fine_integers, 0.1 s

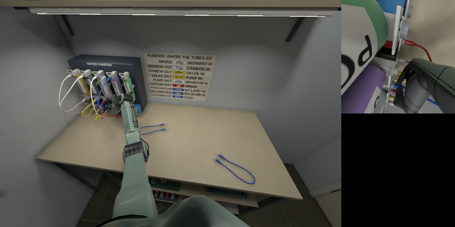R 870 -361 148, 100 7 3, 2 16 -99, 1, tips 17 41 128, 25 67 131, 8 54 75, -14 52 68. Base. Head -54 43. Camera 79 -68 690, 43 -59 -68, -81 -59 0
87048,-36110,14792,-11053,12081,-10475,72,1732,4065,12766,2453,6666,13119,829,5428,7535,-1382,5161,6773,0,0,0,-9436,7491

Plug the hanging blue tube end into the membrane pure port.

87063,-35815,14820,-11055,12074,-10499,0,1763,4134,12733,2453,6766,13119,831,5431,7525,-1384,5169,6774,10,0,2,-9443,7491
